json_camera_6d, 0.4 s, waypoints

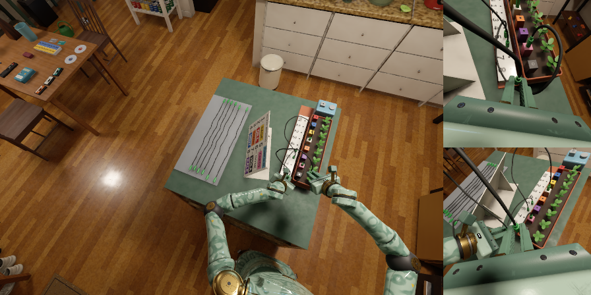R 411 121 948, -17 -31 94, 94 -32 6, 12. L 350 160 1093, 54 -18 82, 73 59 -35, 12. Base. Camera 2093, -9 -42 -90
{"right": {"position": [0.411, 0.121, 0.948], "rotation": [-0.281, -0.895, -0.347, 0.945, -0.321, 0.063], "gripper": 0.012}, "left": {"position": [0.350, 0.160, 1.093], "rotation": [0.426, -0.783, -0.453, 0.726, 0.595, -0.345], "gripper": 0.012}, "base": [0.000, 0.000, 0.000]}

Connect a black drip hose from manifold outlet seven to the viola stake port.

{"right": {"position": [0.411, 0.121, 0.948], "rotation": [-0.281, -0.895, -0.347, 0.945, -0.321, 0.064], "gripper": 0.000}, "left": {"position": [0.384, 0.111, 1.151], "rotation": [0.406, -0.796, -0.449, 0.744, 0.573, -0.344], "gripper": 0.000}, "base": [0.000, 0.000, 0.000]}
